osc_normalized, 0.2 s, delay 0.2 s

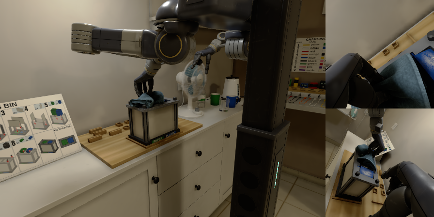R 341 -289 354, 10 30 -95, 29 90 31, 63, tips 15 -7 125, 15 100 125, 6 44 74, -10 40 66, -21 39 60. L 423 43 242, 0 0 -100, -100 1 0, 7, tips 15 -30 125, 21 -52 126, 4 -51 126, -13 -48 122, -28 -49 110. Base. Camera -317 658 449, 69 -67 -27, -70 -71 -2

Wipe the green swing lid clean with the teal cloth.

[0.000, 0.000, 0.000, 0.000, 0.000, 0.000, -0.32, 0.000, 0.000, 0.000, 0.000, 0.000, 0.000, 0.000, 0.000, 0.000, 0.000, 0.000, 0.000, 0.000, 0.000, 0.000, -0.084, 0.004, -0.005, 0.000, 0.000, 0.000, 1.00, 0.000, 0.000, 0.000, 0.000, 0.000, 0.000, 0.000, 0.000, 0.000, 0.000, 0.000, 0.000, 0.000, 0.000, 0.000, 0.000, 0.000, 0.000]
